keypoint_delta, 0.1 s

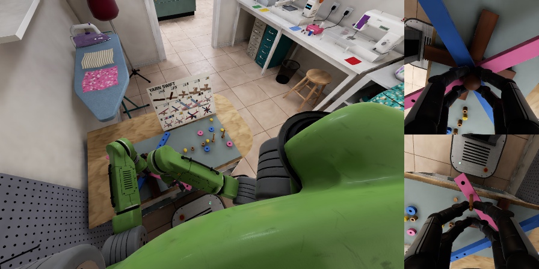R -124 656 152, -1 100 2, -77 0 -64, 4, tips 18 -11 146, 18 10 146, -18 5 146, -18 -6 146. L -301 713 207, 1 100 0, -69 0 73, 8, tips 19 13 147, 18 -12 146, -18 -10 145, -18 10 146. Base. Camera 817, 0 86 51, 100 0 0

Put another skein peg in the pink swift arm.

R498500495498501497505501503t500510495i503485493m500484491r500515492 L500500500506500494494500506t500497499i502506498m502502499r502497499 B500500500
